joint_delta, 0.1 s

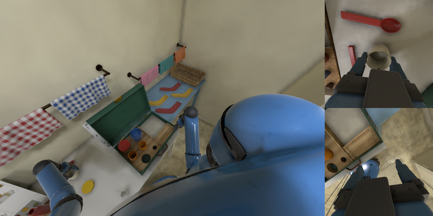R joints 29 -6 128 5 -112 -26, 397 -354 216, 17 0 -99, 0 -100 0, 94. L joints 29 24 60 1 -82 -6, 532 455 47, 1 0 -100, 40 -92 1, 67. Torso joints 785. Base. Head -29 51. Camera 133 -37 925, 53 -31 -79, -49 -87 1

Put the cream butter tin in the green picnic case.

L500498506500496500495 B500500500
